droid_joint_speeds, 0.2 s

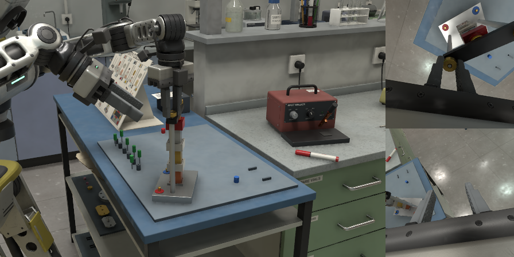R joints 122 73 -93 129 -105 70 51, 459 -243 343, 77 14 -62, 18 -98 0, 55. L joints 104 6 -85 64 -80 102 -164, 499 4 260, 0 0 -100, 68 73 0, 23. Torso joints 433. Base. Camera 627 -1059 607, -6 94 -34, 100 7 0

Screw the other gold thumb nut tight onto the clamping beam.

[0.00, 0.01, 0.00, 0.00, 0.00, 0.00, -0.01, 0.50, 0.00, -0.01, 0.00, -0.02, 0.01, 0.01, -0.02, 0.66, 0.000, 0.000, 0.000, 0.00]
